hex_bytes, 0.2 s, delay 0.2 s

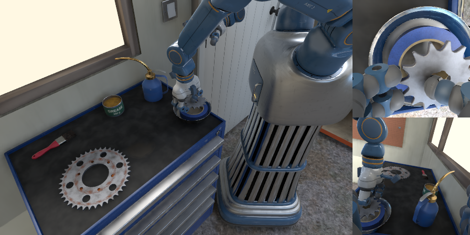R 76 372 847, -72 7 -69, -69 -12 71, 115, tips 0 -72 116, 15 70 117, -15 70 117. L 18 538 632, 8 99 6, 77 -10 63, 21, tips 0 25 108, 16 -19 109, -15 -19 110. Camera 618, -4 70 72, 100 5 0

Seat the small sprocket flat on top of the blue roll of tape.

8008008008008008000008008008008008008008008008007FE7F4874800800800F1A800800800800800800800800800
